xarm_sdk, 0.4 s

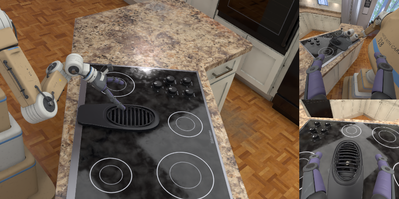R 417 -477 141, 66 -47 -58, -58 -82 0, 126, tips 0 -79 144, 0 78 145. L 289 107 413, -3 -94 -35, -98 -4 18, 126, tips 0 75 146, 0 -74 147. Camera -307 -1280 1086, 56 50 -66, 75 -65 14
right.set_servo_cartesian([417.5, -476.6, 140.9, 179.7, -54.4, -35.2])
right.set_gripper_position(850)
right.move_thumb(0.0, -78.6, 143.7)
right.move_index(0.0, 77.5, 144.6)
left.set_servo_cartesian([288.9, 106.6, 413.5, 152.6, -66.8, -62.4])
left.set_gripper_position(850)
left.move_thumb(0.0, 74.6, 146.0)
left.move_index(0.0, -74.1, 146.5)

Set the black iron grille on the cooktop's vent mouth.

finish()
